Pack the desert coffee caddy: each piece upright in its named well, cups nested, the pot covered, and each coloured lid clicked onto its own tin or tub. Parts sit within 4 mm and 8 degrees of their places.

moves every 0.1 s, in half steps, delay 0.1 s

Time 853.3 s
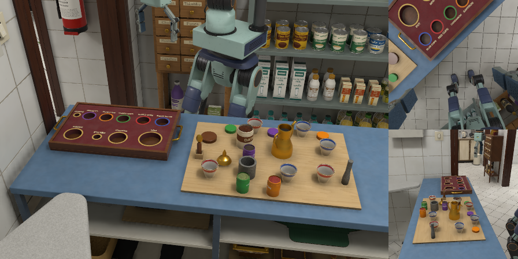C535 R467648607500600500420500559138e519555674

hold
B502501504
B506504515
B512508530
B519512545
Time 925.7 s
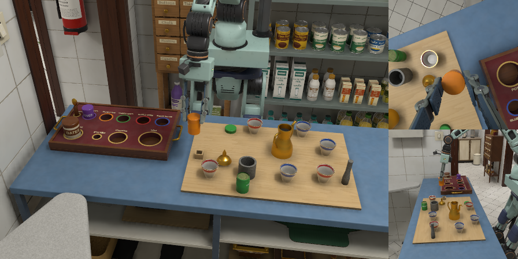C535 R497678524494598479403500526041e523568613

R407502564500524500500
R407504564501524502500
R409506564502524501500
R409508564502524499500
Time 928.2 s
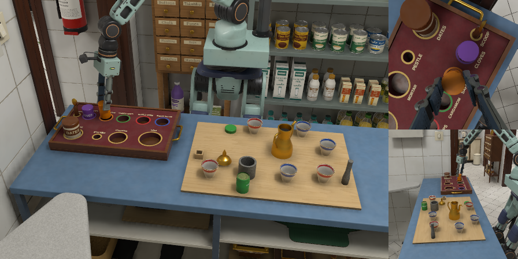C535 R416701579482598489445499583041e490578621

R500512500
R500512500
R500512500
R500510500
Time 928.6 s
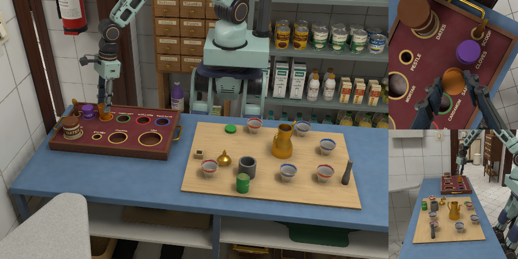C535 R416703579482598489445499583041e489579620

R500510500
R500512500
R500512500
R500512500
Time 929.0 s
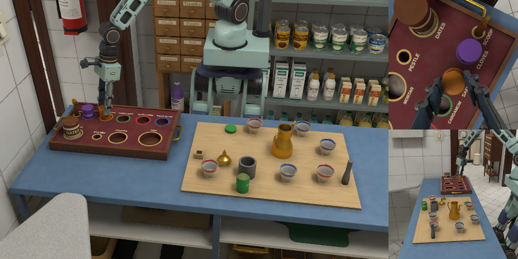C535 R416706579483598489445499583041e488580619

R501510502
R501510502
R500500500
hold
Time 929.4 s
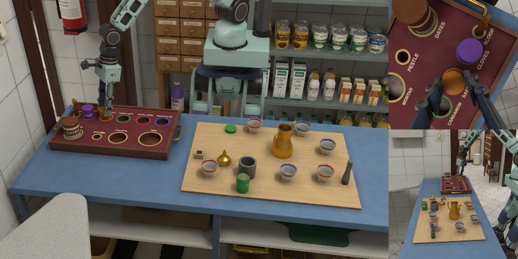C535 R416707579482598489445499583041e487581619

hold
hold
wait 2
R500500500500500500511
hold
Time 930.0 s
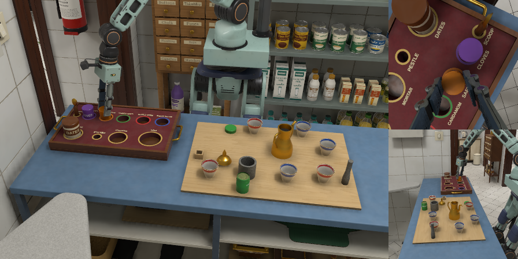C535 R416707579482598489445499583041e488581619

hold
hold
R502490499
R506468498
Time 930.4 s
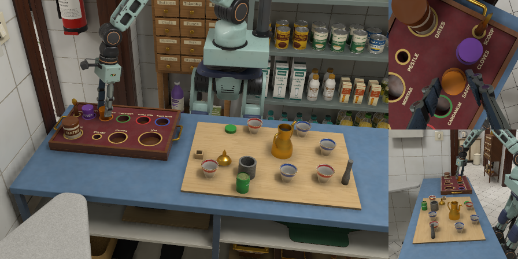C535 R416707579482598489445499583052e488581619

R521450492498498501486
R550442478498492501500
R576446465500488500500
R587458460500486500500
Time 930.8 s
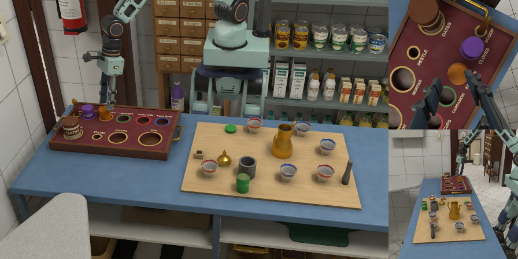C535 R422698576482598488443500582043e494575621

R590466459500484500500
R594472458500482500500
R598474457500480500500
R596478458500482500500
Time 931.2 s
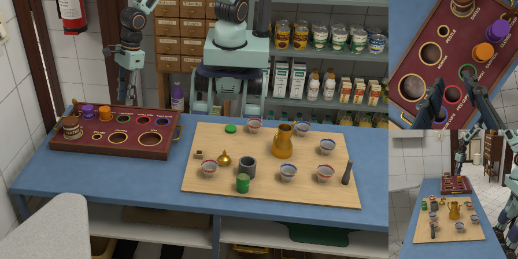C535 R441689568483597485433500574038e506567623

R596480458500482500500
R598482455500482500500
R594484456500484500500
R596486456499484498500
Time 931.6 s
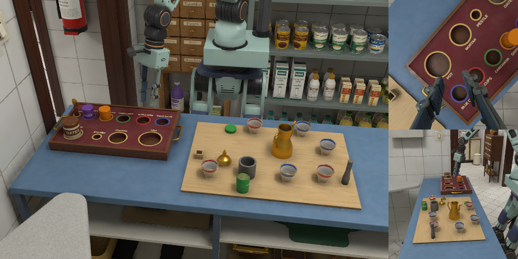C535 R460685560484597483425499566038e517562625

R596486458499482498500
R600486457500482500500
R600488457500482500500
R598490455498482499500
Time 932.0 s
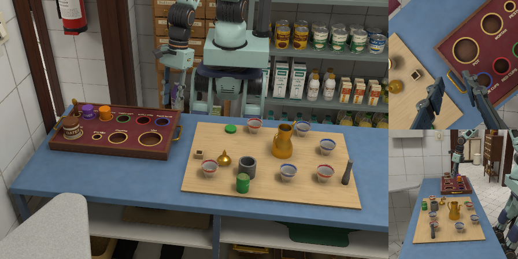C535 R484682550486597481416499554038e525560626

R598490455498482499500
R596492458500482500500
R600492455500482500500
R598494455498482501500
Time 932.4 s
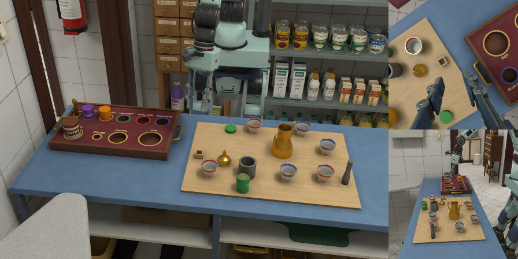C535 R505679540489597479409499543038e531560625

R596494458498482499500
R598494457498482499500
R600494455500482500500
R600496455500482500500
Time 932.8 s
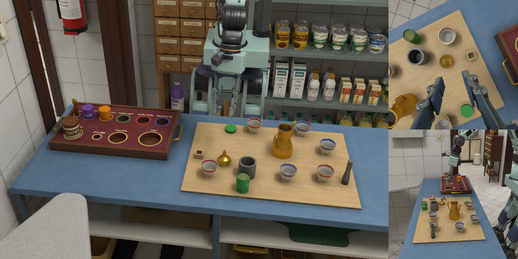C535 R526678531492597476405499530038e537561621

R598498457498482499500
R600498457498482499500
R602498456498482501500
R598502455498484501500
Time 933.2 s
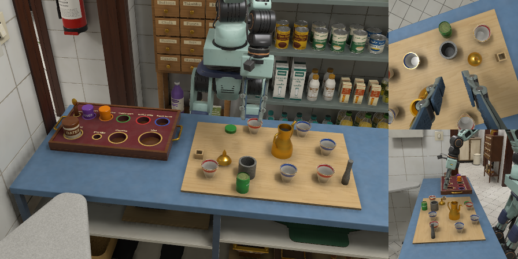C535 R548677522495597475401499517038e543565615

R596502456498484499500
R598502457498482499500
R600504457498482499500
R598506457498482501500
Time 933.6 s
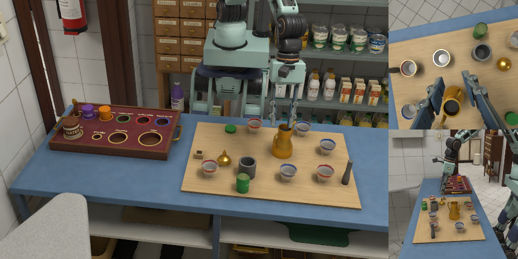C535 R570678513498597474400499504038e550571607

R598508455498482499500
R600510457498482499500
R596514458498482499500
R596516458498482499500
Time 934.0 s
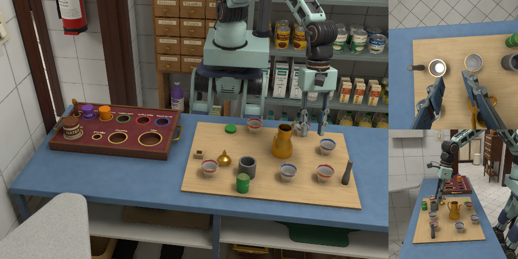C535 R592679503502596474400499491038e559581599

R594524458498484499500
R590532459498484499500
R574538466498488501500
R546538477
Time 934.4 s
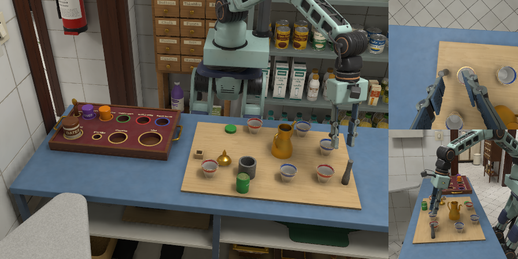C535 R610684496505596474402500480038e569598590

R522530490498498499500
R507514496
hold
hold
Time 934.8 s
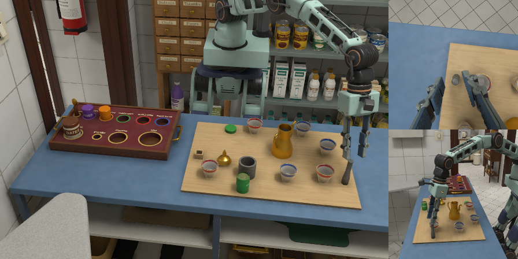C535 R619691492506596473403499476038e573607587

R498514501
R494530502
R494542502
R498542501
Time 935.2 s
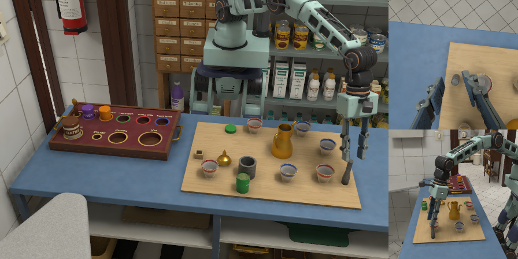C535 R618694492506596473403499476038e573607587

R500538500
R500530500
R500518500
hold
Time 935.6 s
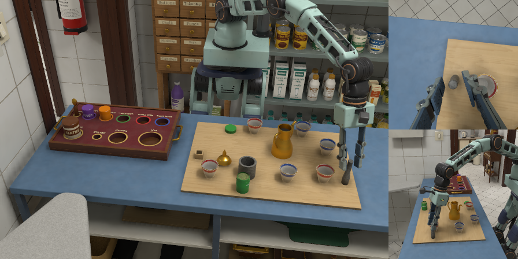C535 R618702492506596473403499476038e574610586

hold
R500498500500500500469
hold
hold
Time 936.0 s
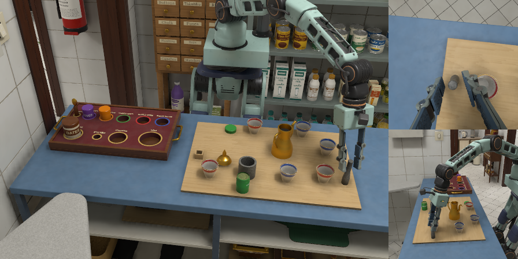C535 R618703492506596473403499476036e574610586

hold
hold
hold
R500496500
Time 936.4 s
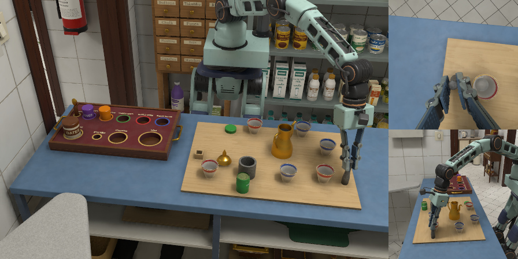C535 R618703492506596473403499476015e574610586

R500476500
R498452501
R491430505
R479422508
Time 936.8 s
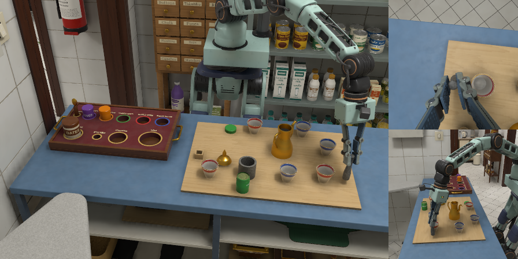C535 R618696492506596473403499476015e573608586

R448430516500506500500
R419446522500510500500
R403462526502512499500
R398472528502512499500
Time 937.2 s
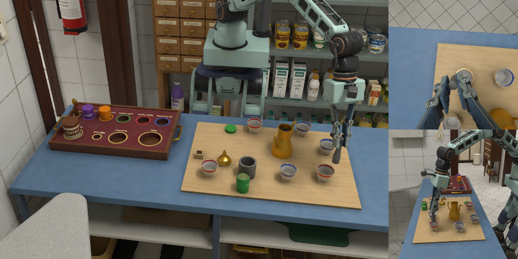C535 R605682496505596472402500481015e567594591

R396478530502514501500
R397482532502514501500
R396486530501514502500
R398488528500512500500
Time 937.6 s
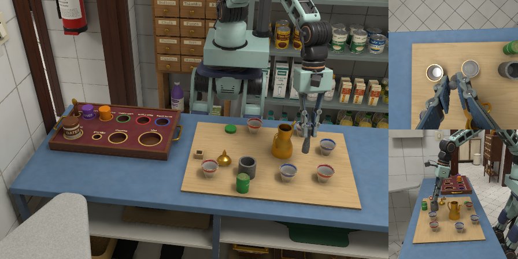C535 R583678502502596472400500491015e555580599

R398490529502512499500
R394490530502514501500
R394492530501514502500
R398494529500512500500
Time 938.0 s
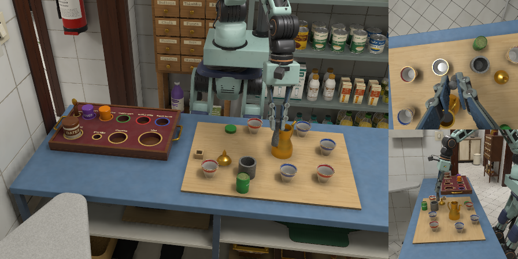C535 R560676508500596472400500500015e546572606

R394496530500514500500
R396496530502514499500
R396498528502514501500
R396500528501512502500
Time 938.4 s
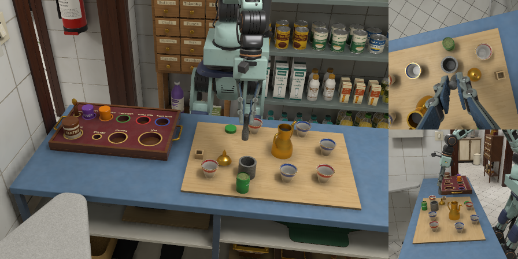C535 R537675514497596472401500510015e538567612

R394500530501512502500
R396500530500514500500
R398500528500514500500
R396502530501514502500
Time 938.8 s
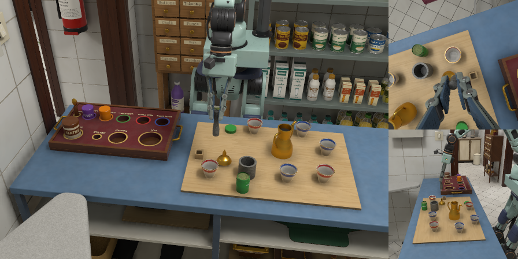C535 R514675520494596473402500520015e531565616

R396504530501514502500
R396504530500512500500
R394506530500512500500
R394506530500514500500
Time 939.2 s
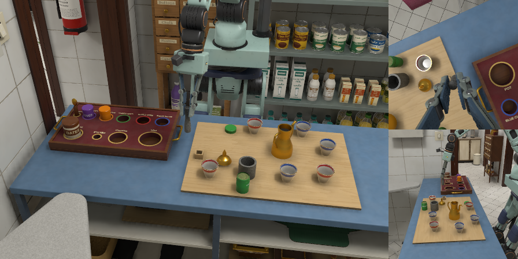C535 R492676526492596473404500529015e524565618

R396506530501514502500
R398508528501514502500
R396510530500514500500
R396512530500512500500
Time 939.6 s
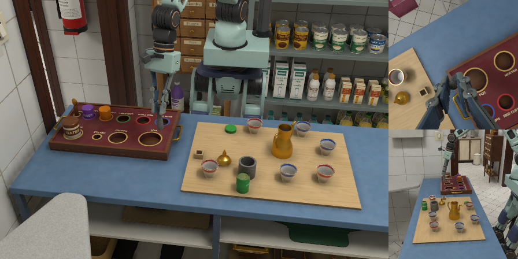C535 R469677532489596475408500539015e516567618

R394512530501512502500
R396516528501514502500
R398518528498514501500
R396520530498514501500e444530500
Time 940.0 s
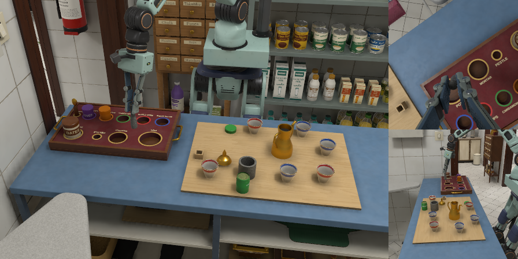C535 R447681538487596476412499548015e506571616

R396522530501514502500e442534501
R400528529501512502500e445538496
R407536525498512501500e448542493
R417542524498510501500
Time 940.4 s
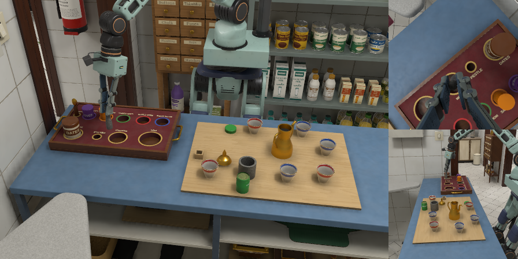C535 R427685544485596478416499555015e494579616

R445542517501506502500
R469538508
R488522503
hold
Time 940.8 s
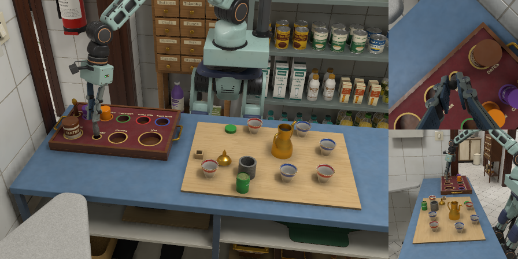C535 R414695548483596478419499559015e485587614

hold
hold
R499500498
R499502498
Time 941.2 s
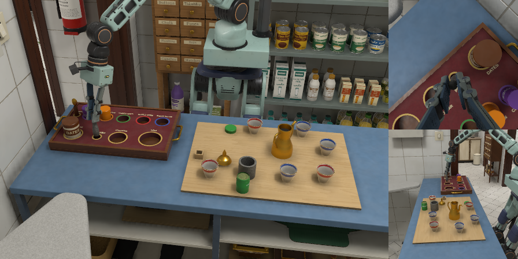C535 R413695548483596478419499559015e485587614

R499506498
R499508498
R499510498
R500510500
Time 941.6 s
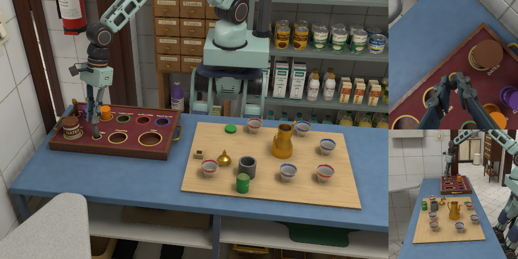C535 R413696547483596478419499559015e485588613

R500512500
R501512502
R500512500
R500510500
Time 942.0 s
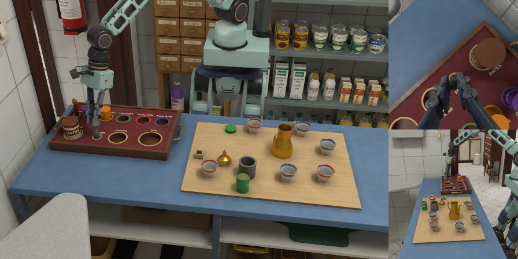C535 R413699547483596478419499559015e484589613

R500510500
R500512500
R500512500
R500510500
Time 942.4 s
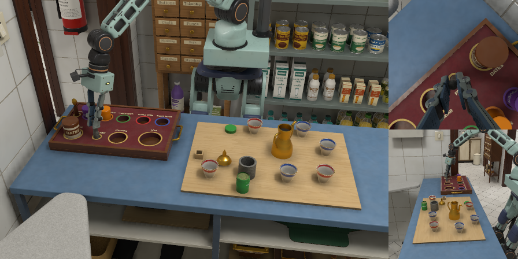C535 R413702547483596478419499559015e484590612

R500506500
R500500500
hold
hold
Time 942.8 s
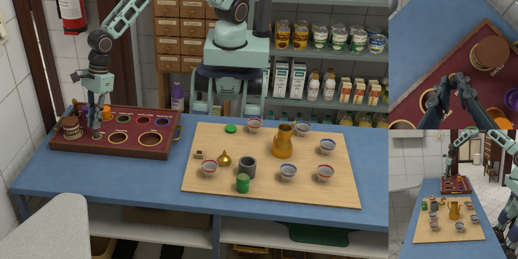C535 R413702547483596478419499559015e483591612

hold
hold
hold
R500500500500500500513
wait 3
